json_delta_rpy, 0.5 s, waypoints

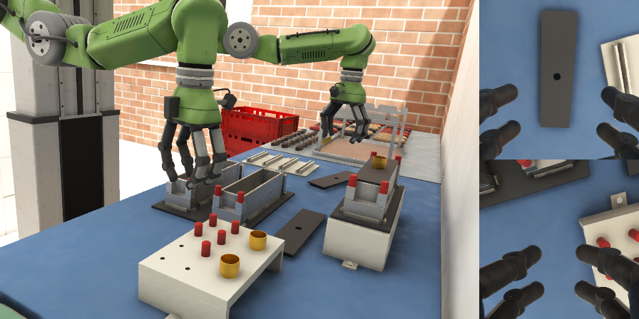R 448 -179 129, -1 1 -100, 97 -23 -1, 28, tips 18 -22 146, 18 22 146, -18 22 146, -18 -22 146. L 562 376 141, 0 0 -100, -96 28 0, 71, tips 19 44 146, 18 -44 147, -18 -43 147, -18 44 146. Base. Camera 792 -649 325, -46 85 -27, 87 49 8

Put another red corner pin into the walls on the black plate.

{"right": {"position": {"x": 81.9, "y": -99.8, "z": -14.8}, "rotation": {"roll": -0.6, "pitch": -0.4, "yaw": -34.9}, "grip": 0.22, "thumb": {"thumb_x": 0.0, "thumb_y": -0.1, "thumb_z": 0.0}, "index": {"index_x": 0.0, "index_y": 0.1, "index_z": 0.0}, "middle": {"middle_x": 0.0, "middle_y": 1.0, "middle_z": 0.0}, "ring": {"ring_x": 0.0, "ring_y": 0.2, "ring_z": 0.1}}, "left": {"position": {"x": 0.0, "y": -0.4, "z": 0.1}, "thumb": {"thumb_x": 0.0, "thumb_y": 0.6, "thumb_z": 0.0}, "middle": {"middle_x": 0.0, "middle_y": -0.1, "middle_z": 0.0}, "ring": {"ring_x": 0.0, "ring_y": 0.1, "ring_z": -0.1}}, "base": {"forward": 0.1, "left": 0.0, "turn_left": 0.0}}
